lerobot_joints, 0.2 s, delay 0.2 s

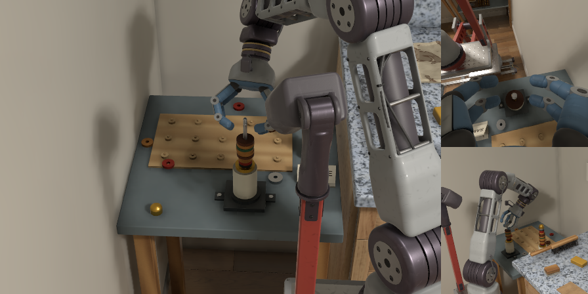R joints -31 23 101 28 92 -57, 600 312 192, -69 13 -71, 18 98 0, 47, tips 19 -32 131, 18 31 131, -18 32 131, -18 -32 131. Torso joints 299. Camera -563 249 1118, 77 7 -64, 8 -100 -2
{"j1.pos": -31.3, "j2.pos": 23.3, "j3.pos": 100.6, "j4.pos": 28.0, "j5.pos": 92.2, "j6.pos": -56.5, "grip.pos": 37, "thumb_x.pos": 18.6, "thumb_y.pos": -31.7, "thumb_z.pos": 130.8, "index_x.pos": 18.4, "index_y.pos": 31.0, "index_z.pos": 130.6, "middle_x.pos": -18.4, "middle_y.pos": 31.6, "middle_z.pos": 130.8, "ring_x.pos": -18.4, "ring_y.pos": -31.8, "ring_z.pos": 130.6, "t1.pos": 299.3}

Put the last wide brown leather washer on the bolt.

{"j1.pos": -25.1, "j2.pos": 28.8, "j3.pos": 95.0, "j4.pos": 28.5, "j5.pos": 89.4, "j6.pos": -52.2, "grip.pos": 37, "thumb_x.pos": 18.6, "thumb_y.pos": -31.0, "thumb_z.pos": 130.8, "index_x.pos": 18.4, "index_y.pos": 30.6, "index_z.pos": 130.8, "middle_x.pos": -18.4, "middle_y.pos": 31.5, "middle_z.pos": 130.8, "ring_x.pos": -18.4, "ring_y.pos": -32.2, "ring_z.pos": 130.5, "t1.pos": 299.3}
